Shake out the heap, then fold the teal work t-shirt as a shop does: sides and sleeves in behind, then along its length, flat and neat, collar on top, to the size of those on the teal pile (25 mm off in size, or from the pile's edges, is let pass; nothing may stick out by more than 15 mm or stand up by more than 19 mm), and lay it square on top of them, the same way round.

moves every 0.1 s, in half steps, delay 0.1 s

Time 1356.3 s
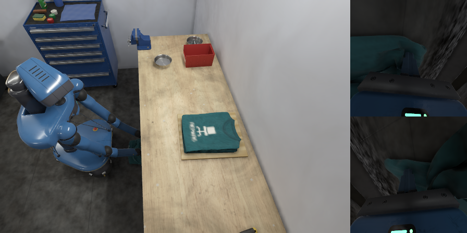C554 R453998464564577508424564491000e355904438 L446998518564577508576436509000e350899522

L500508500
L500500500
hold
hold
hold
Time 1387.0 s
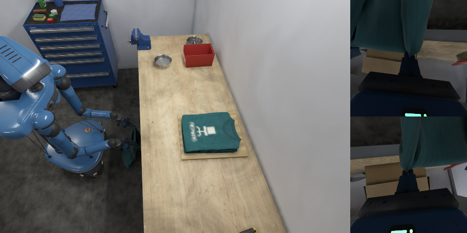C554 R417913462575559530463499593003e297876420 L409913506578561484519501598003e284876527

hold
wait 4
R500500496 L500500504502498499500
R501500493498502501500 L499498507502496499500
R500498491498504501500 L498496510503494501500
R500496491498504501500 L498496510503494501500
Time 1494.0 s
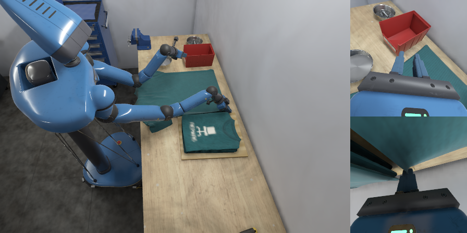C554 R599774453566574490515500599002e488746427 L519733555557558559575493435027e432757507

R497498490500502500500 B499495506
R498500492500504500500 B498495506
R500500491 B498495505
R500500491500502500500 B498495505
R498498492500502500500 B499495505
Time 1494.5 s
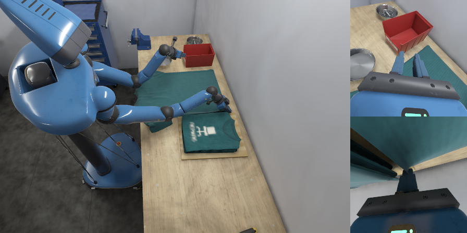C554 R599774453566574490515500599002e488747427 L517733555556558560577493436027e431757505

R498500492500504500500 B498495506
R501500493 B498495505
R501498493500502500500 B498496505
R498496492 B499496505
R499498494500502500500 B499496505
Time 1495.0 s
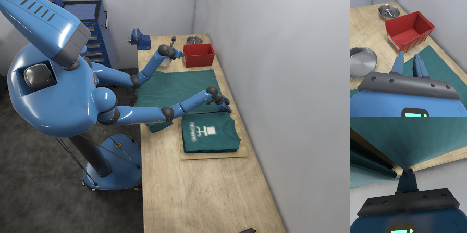C554 R599774453566574490515500599002e489747426 L514733555554558561578493438027e430757504

R499500494 B499495505
R499500494500502500500 B498496504
R499500494 B498496504
R499498494500502500500 B499497504
R499498494 B499497504
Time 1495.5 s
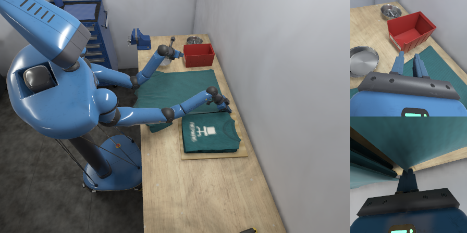C554 R598774452566574490515500599002e489748425 L513733555553558562579493439027e429757502

R500500496500502500500 B499497503
B499497503
R500500496 B499497503
R500500496500502500500
R498498496 B499498502
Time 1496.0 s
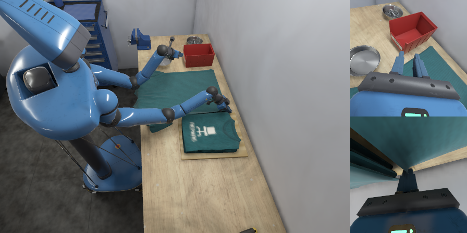C554 R599774452566574490515500599002e490748424 L512733555553558563580493440027e428757501

hold
R499500498
B500499501
hold
hold
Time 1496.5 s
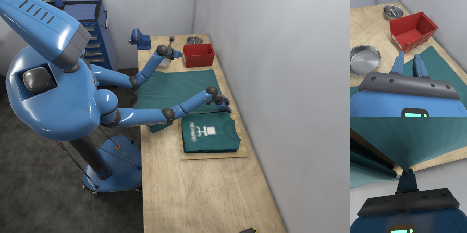C554 R599774453566574490515500599002e490748424 L511733555552558563580493440027e428757501

R499498498
R498498496500502500500 B499498502
R499500494 B499497503
R501500493500502500500 B499496504
R500498491 B499496505
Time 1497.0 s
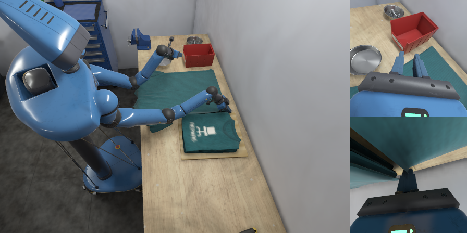C554 R599774452566575490515500599002e490748423 L510733555552558563580493441027e428757500

R500498491500502500500 B498494506
R499500489500504500500 B497493507
R498500487500504500500 B497493508
R499500485500504500500 B497493508
R500498487500504500500 B497492509
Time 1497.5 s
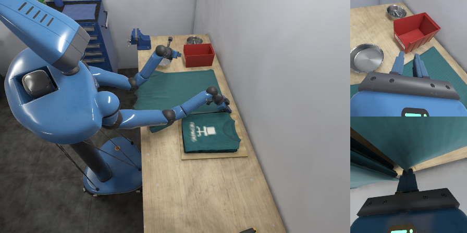C554 R598774452566575490515500599002e491749422 L508733555550557565582493443027e427757499

R500500487500504500500 B497491510
R499500485499504498500 B497490510
R498498483499506498500 B497490510
R498498483500506500500 B497490511
R499500485500504500500 B496490511
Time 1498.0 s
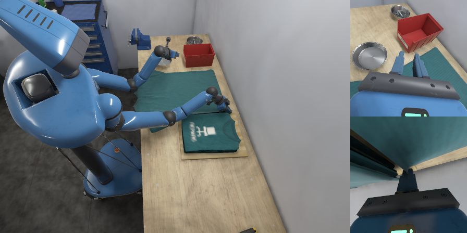C554 R599774451566574489516500599002e492750420 L504733555548558566584493446027e425757495

R499500485500504500500 B496490511
R499500485500504500500 B497491510
R499498485500504500500 B497491510
R499500485500504500500 B497491510
R498500487500504500500 B497491509
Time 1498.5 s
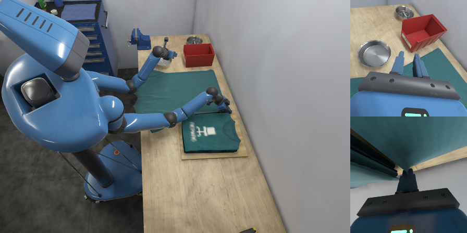C554 R599774451566574490516500599002e493752418 L500733555545558568586493450027e424757492

R498498487500504500500 B497492508
R500498487500504500500 B497493508
R499498489500504500500 B498493508
R500500491 B498494507
R501500493500502500500 B498495505
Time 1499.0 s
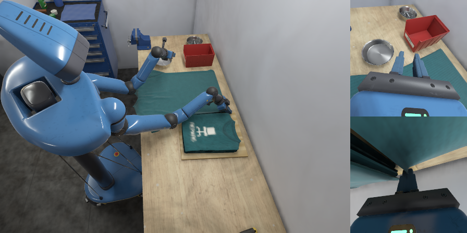C554 R599774451566574490516500599002e495753417 L497733555543558570588493453027e423757489

R499500494500502500500 B499496504
R497498495 B499497503
B499498502
hold
hold
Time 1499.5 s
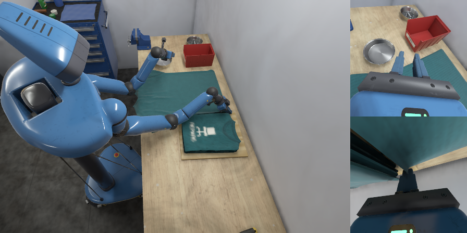C554 R599774451566574490516500599002e495753416 L496733554542558570588493453027e422757488

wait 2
L500496500
R500500500e497494499 L499490498e500492500
Re496488497 L499482498e500484500
R499500498e496482497 L500476500e500476500
Re494480496 L500470500e500470500
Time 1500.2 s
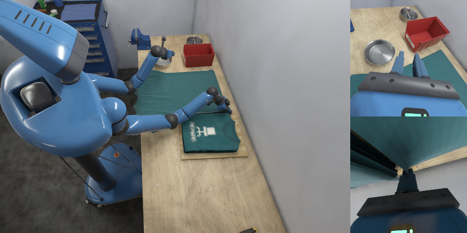C554 R599774451566574490516500599002e495752416 L496730554542558570588493453027e422755488

Re494474496 L498466501e500466500
Re494472496 L499464498e499464498
Re494470496 L499460498e500462500
Re494470496 L499460498e500462500
Re495470498 L500462500e500462500
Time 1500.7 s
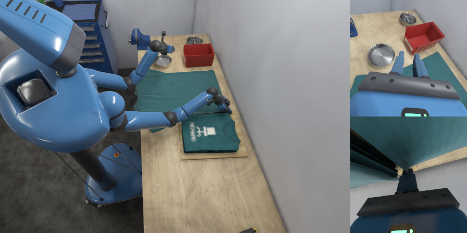C554 R599774451566574490516500599002e493745415 L496720554542557570588493453027e422746488

Re496472497 L500466500e500466500
Re497474499 L500470500e500472500
R500498500e497480499 L500478500e500478500
Re499486498 L500484500e500484500
hold
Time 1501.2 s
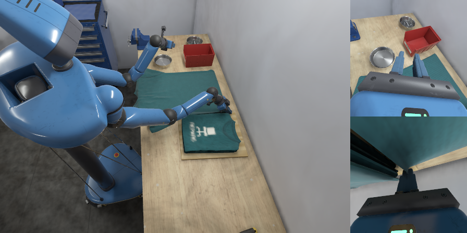C554 R599774451566574490516500599002e493737414 L496713554542558570588493453027e422737488

L499496498
hold
hold
hold
L497510495495506498500
L494522487489512496500
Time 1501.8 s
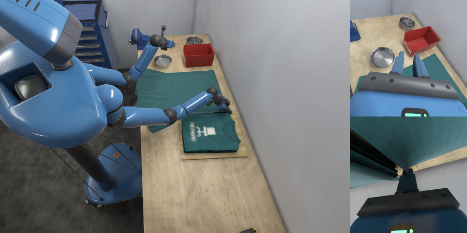C554 R599774451566574490516500599002e492737414 L496712554542558570588492453027e422736488

L489536478484516494500
L486542471481522494500
L485542465479524493500
L483538461479524493500
L481534456481526494500
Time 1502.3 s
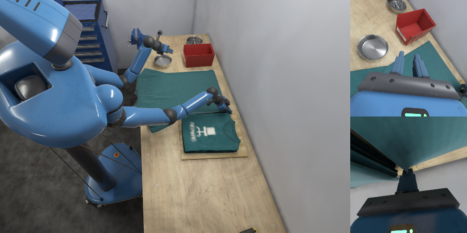C554 R599774451566574490516500599002e492737414 L493723547557565550577478440027e415743489

L477528453481528494500
L474524451480528492500
L472520447482528491500
L468516444483528493500
L467512441483528493500
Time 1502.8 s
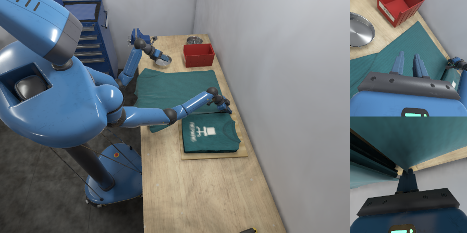C554 R599774451566574490516500599002e493737414 L486730533572566522557462427027e404752489

L463508438485530492500
L460504435487530491500
L457502434487530491500
L452500434486530489500
L449498432488530490500
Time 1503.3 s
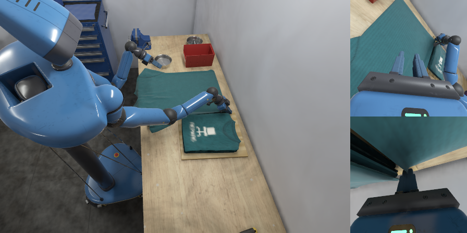C554 R599774451566574490516500599002e493737414 L475732515579561493532448421027e394758487

L446496431490530489500
L445492429490532489500
L444490431492532488500
L452490443494526492500
L465492459496518495500
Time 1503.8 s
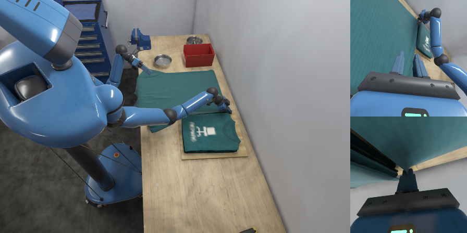C554 R599774451566574490516500599002e492737414 L460730497579551465504440420027e383764483

L481496480496510497500
hold
L500500500
hold
L500500500500500500540
L499498498500500500540
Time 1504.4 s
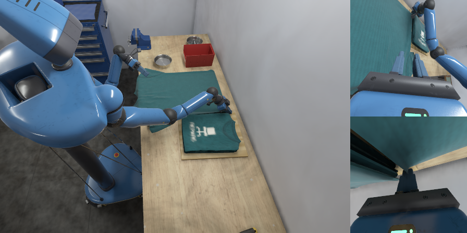C554 R599774451566574490516500599002e492737414 L457729493578549460498438421027e381765481

L499498498500500500540
L500500500500500500540
L500500500500500500539
hold
hold
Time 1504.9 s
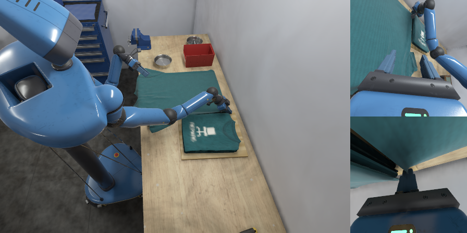C554 R599774451566574490516500599002e492737414 L457729493578548460498438421067e381765481

hold
hold
hold
L505504496495496504492
L510508488489492510475
L515512480483488515500
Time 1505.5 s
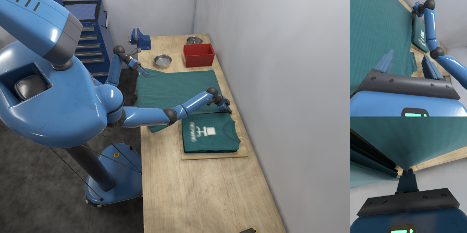C554 R599774451566574490516500599002e492737414 L457730492577549460501436423075e381766481

L517516476480484519460
L518518473478482519471
L516518474477482520481
L516516474477482520500
L515516472478482519500
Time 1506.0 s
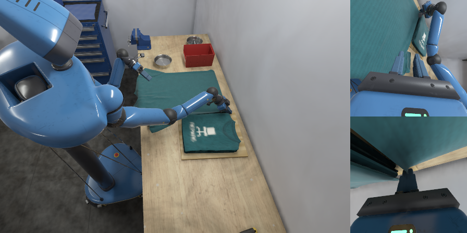C554 R599774451566574490516500599002e492737414 L462734486574554461522425437028e383766477

L515518471479482521500
L515518471479480521500
L513518472480480519500
L513518472480480519500
L512518470481480520500
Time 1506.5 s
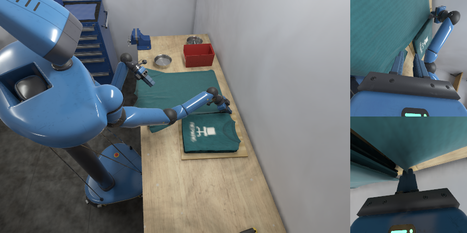C554 R599774451566574490516500599002e492737414 L466740478570561463548421462028e385767472

L510518471481478520500
L510518471480478519500
L509516469480478519500
L507516468483476520500
L505518469483476520500
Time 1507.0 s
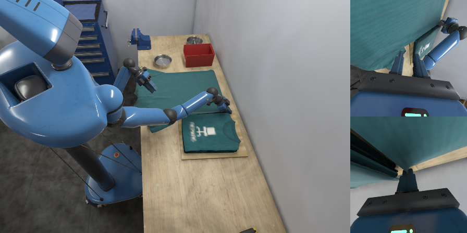C554 R599774451566574490516500599002e492737414 L469744470566566465566427486028e385767468

L505518469482476518500
L505516469484476517500
L505516469484476517500
L505516469484474517500
L502516468484474517500
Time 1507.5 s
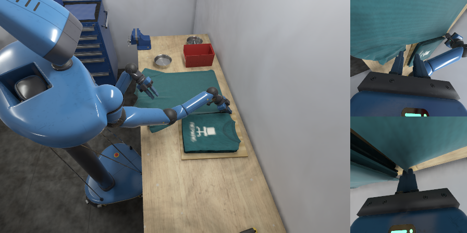C554 R599774451566574490516500599002e492737414 L471749461562572468578439515028e385768464

L500516469486474516500
L500518469486472516500
L499516467486472516500
L498514468486472516500
L499514470486472513500
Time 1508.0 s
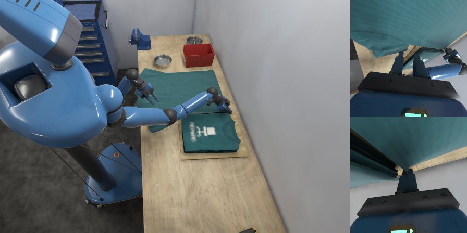C554 R599774451566574490516500599002e492737414 L471754452557578474578458546028e385768458

L498516468486472513500
L496514469486470513500
L494514470488470512500
L493514468488470512500
L491514469487470511500
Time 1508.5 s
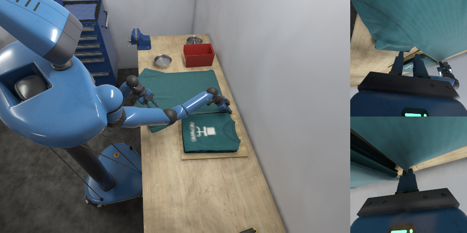C554 R599774451566574490516500599002e492737414 L470758443554582480565474571028e384769454

L491512469486468509500
L490510469488468508500
L490510471488470508500
L490510471488468508500
L490510469490468507500
